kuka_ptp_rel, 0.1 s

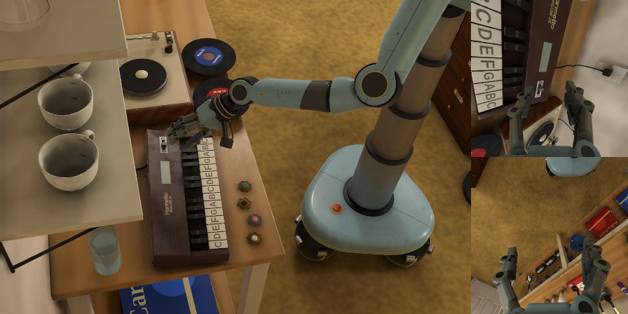R joints 30 0 86 0 -115 0, 516 -241 279, 0 0 -100, 0 100 0, 104. L joints -5 40 73 8 -37 -30, 430 642 133, 52 45 -72, 44 59 68, 57. Torso joints 662. Camera -147 1462 1318, 28 -56 -78, -85 -53 7

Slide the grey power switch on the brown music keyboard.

R: PTP_REL {A1 0.04, A2 -0.01, A3 -0.10, A4 -0.01, A5 0.04, A6 0.00}
L: PTP_REL {A1 1.57, A2 -0.55, A3 -2.26, A4 0.42, A5 0.91, A6 -1.56}
